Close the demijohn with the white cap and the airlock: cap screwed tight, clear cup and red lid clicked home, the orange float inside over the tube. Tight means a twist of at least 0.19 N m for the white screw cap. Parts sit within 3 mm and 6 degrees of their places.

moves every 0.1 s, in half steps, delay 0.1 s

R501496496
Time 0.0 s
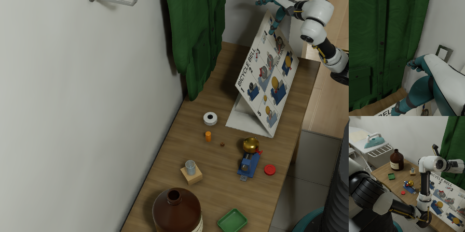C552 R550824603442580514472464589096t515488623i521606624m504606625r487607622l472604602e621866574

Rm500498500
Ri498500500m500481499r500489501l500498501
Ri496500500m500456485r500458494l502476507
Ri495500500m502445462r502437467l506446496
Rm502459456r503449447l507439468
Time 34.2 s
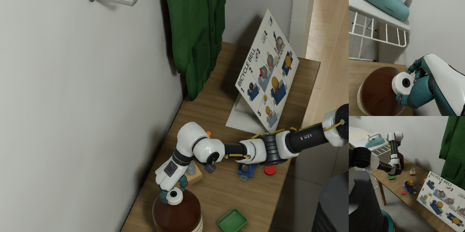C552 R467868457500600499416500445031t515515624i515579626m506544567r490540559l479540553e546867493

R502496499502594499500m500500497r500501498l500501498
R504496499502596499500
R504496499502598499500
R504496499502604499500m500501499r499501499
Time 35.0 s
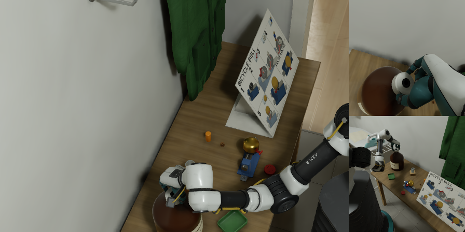C552 R467869457500600499430500572032t516515624i515579626m506545563r490542556l478541551e548868454

R502496499502490499500t501496500i500504500
R502496499500438500500t501495500i500505500m500500503r500499502l500499501
R502496501500406500500t500496500m500500506r499500504l501497503
R502496499500392500500i500502500m500500506r499499504l500498505
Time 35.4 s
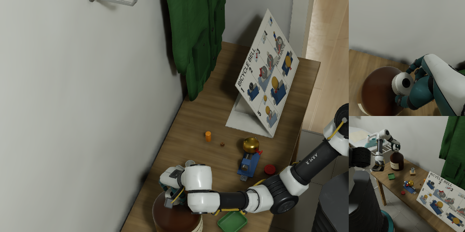C552 R467869457500600500427500568037t516511624i515583626m506543565r491541557l478541551e548868453

R502496499500390500500t499500500m500500506r500500506
R503496497500394500500m500500505l500500502
R503496497498400501500r500501503l501500502
R503496497498406501500r500500502
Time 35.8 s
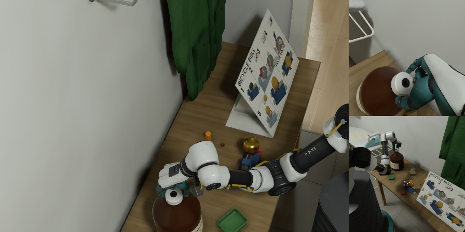C552 R467869457501600501400501494040t515509624i515585626m506543573r491540564l478539556e550872470

R504494499498406501500r500500502l500500502
R504496499498404501500l500500502
R504496499498400499500
R501496498498398499500
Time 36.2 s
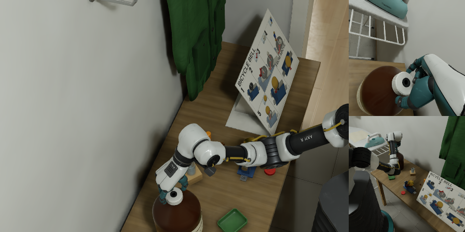C552 R467869457500600501424501435040t515509624i515585626m506543574r490540566l479539559e547867491

R501494498498400499500l500500501
R501494498498408501500t500505500i500496500
R502494499498420501500
Ri500496500
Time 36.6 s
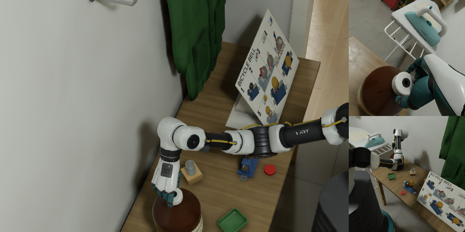C552 R467869457500600501479501402036t515511624i515583626m506543574r490540566l479539560e539858495

R504496499498508499500t500503500i500495500
R504496499500554500500t500499500i500499500
R504496501500580500500t501505499i501495499m500500499r500500499l500500499
R504496499500590500500t501509499i501490499m500500497r500500497l501500497
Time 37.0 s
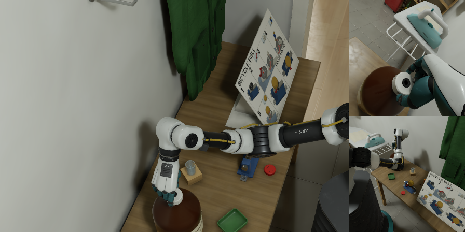C552 R467869457500600501470501405033t515513624i515580626m506543574r490540566l479539560e539857495

R502498499500598500500t501512499i501487499
R501496498501598502500t501510499m500500497r500500497l501501497
R502496499501598502500t501513499i500485498m500500497r500500497l501501497
R502498499500594500500m500500497
